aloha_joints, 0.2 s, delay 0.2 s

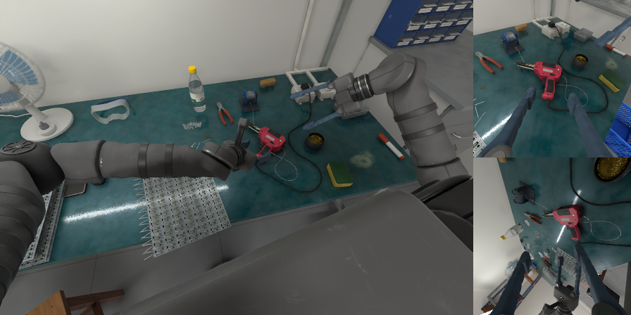R joints -6 51 28 113 -122 102 44, 464 -413 226, 48 55 -68, -73 -18 -66, 94. L joints 76 5 -106 106 40 -57 -97, 438 -243 130, 40 -66 -64, -86 -51 -1, 70. Camera 87 -27 666, 53 -22 -82, -38 -93 0
[1.327, 0.081, -1.848, 1.846, 0.695, -1.000, -1.686, 0.57, -0.096, 0.884, 0.489, 1.972, -2.136, 1.783, 0.767, 0.76]

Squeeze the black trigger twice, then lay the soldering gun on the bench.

done
